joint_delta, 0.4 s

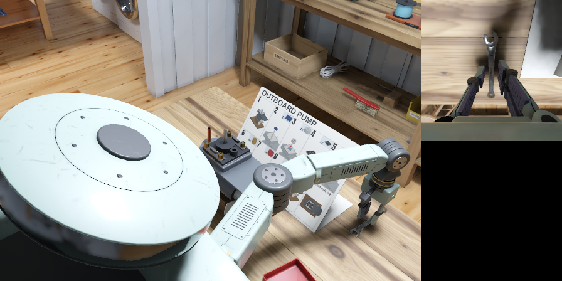R joints -28 89 90 51 91 90 157, 906 32 44, 0 0 -100, 0 100 0, 26. Torso joints 618. Base. Camera 12 -320 1008, 48 61 -63, 79 -61 0

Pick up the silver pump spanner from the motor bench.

R505492502490502493512500 B500500500
